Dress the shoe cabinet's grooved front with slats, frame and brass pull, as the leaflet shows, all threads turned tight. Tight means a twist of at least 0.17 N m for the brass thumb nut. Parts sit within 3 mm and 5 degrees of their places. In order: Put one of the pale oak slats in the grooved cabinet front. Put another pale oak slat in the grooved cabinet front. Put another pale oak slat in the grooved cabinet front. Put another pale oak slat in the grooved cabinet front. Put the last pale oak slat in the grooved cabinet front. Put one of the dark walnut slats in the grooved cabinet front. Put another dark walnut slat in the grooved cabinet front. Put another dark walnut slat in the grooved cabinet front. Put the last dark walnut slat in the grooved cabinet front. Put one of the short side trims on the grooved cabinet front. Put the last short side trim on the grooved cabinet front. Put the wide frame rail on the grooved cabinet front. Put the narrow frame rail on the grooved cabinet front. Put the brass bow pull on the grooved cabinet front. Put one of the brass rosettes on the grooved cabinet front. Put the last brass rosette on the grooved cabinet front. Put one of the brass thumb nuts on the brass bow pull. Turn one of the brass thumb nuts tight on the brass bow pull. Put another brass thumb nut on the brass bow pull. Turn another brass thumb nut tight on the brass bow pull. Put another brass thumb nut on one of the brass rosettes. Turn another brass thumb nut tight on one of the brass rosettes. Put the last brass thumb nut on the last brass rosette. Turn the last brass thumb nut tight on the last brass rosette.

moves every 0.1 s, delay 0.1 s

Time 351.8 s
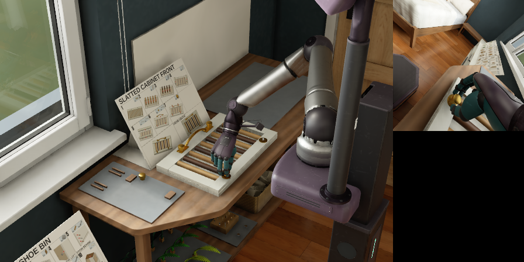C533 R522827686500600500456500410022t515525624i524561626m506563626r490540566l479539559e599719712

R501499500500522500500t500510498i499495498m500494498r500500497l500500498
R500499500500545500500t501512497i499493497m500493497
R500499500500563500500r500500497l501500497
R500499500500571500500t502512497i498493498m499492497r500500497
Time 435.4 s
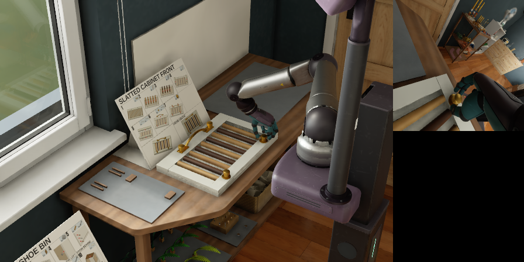C533 R561826745501600500600499498030t515524624i524569626m506570625r490540566l478539559e605736714

R505467496500494501500t500485500i500515499m500515500
R509463494500488500500
R512465491500482500500
R514469489500479500500
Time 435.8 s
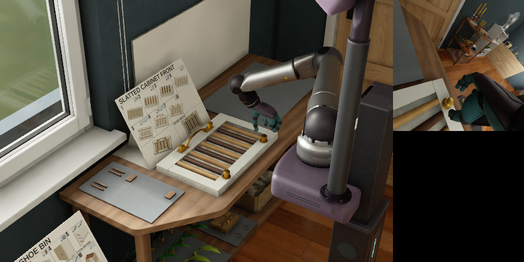C533 R563815744500600500600500509058t515511624i524583625m506584625r490540566l478539559e610726712

R515473488500478500500
R515475489500478500500
R512479491500481500500
R510483493500486500500
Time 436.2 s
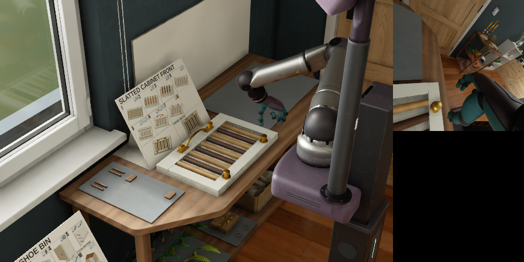C533 R568806740500600500593500536060t515509624i524584625m506585625r490540566l478539559e618717707

R506490495500492500500
hold
hold
R500499499
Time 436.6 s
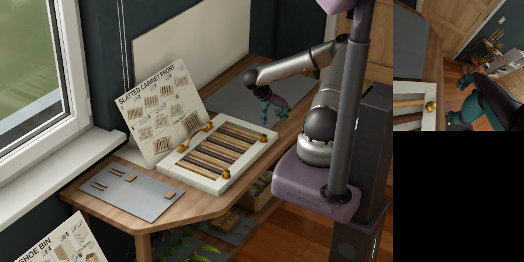C533 R569805739500600500591500540060t515509624i524584625m506585625r490540566l478539559e621714705

hold
hold
hold
hold
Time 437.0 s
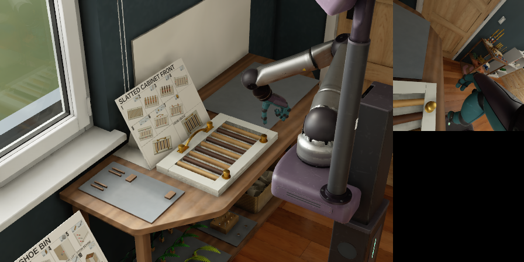C533 R569805739500600500592500540060t515509624i524584625m506585625r490540566l478539559e621714705

hold
hold
hold
hold
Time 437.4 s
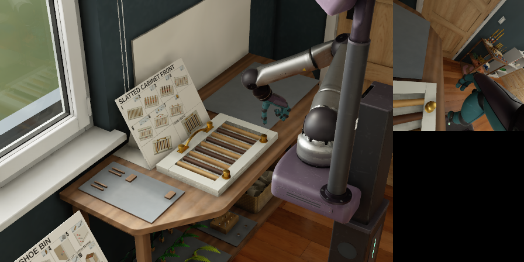C533 R569805739500600500592500540060t515509624i524584625m506585625r490540566l478539559e621714705

done
